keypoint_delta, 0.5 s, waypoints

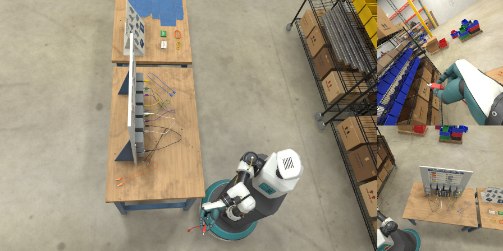R 221 1245 136, -27 39 -88, -96 0 29, 3, tips 15 33 124, 16 57 125, 6 45 63, -10 43 56, -22 42 51. Base. Camera 1968, 11 88 45, 99 -12 0

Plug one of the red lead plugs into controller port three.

R500500498496501501505501499t503523491i505476489m500500500r500500500l500500501 B496496509
